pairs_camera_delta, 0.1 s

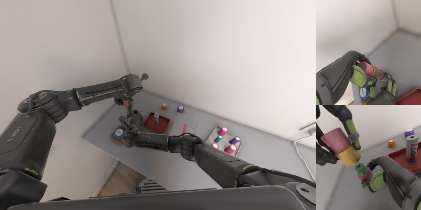R -178 65 711, -58 -19 79, 76 -49 43, 40, tips 16 19 124, 24 74 125, 7 75 125, -10 42 56, -22 41 51. L -181 -14 630, -1 65 76, 84 42 -35, 39, tips 16 -18 125, 21 -72 125, 4 -73 124, -13 -67 121, -27 -69 109. Base. Head -3 50. Camera 639, 0 -65 -76

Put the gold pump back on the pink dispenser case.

R: position x=+1 y=+3 z=+4 rotation rx=-0.5 ry=+0.3 rz=-0.2 grip=-14 thumb thumb_x=+1 thumb_y=+39 thumb_z=-14 index index_x=-3 index_y=-22 index_z=-6 middle middle_x=-2 middle_y=-21 middle_z=-7 ring ring_x=+0 ring_y=+0 ring_z=+0 little little_x=+0 little_y=+0 little_z=+0 | L: position x=+0 y=+7 z=+9 grip=-15 thumb thumb_x=+3 thumb_y=-38 thumb_z=-12 index index_x=-2 index_y=+25 index_z=-7 middle middle_x=+1 middle_y=+14 middle_z=-5 ring ring_x=+0 ring_y=+0 ring_z=+0 little little_x=+0 little_y=+0 little_z=+0 | base forward=+0 left=+0 turn_left=+0.0 | head pan=+0.2 tilt=+0.0
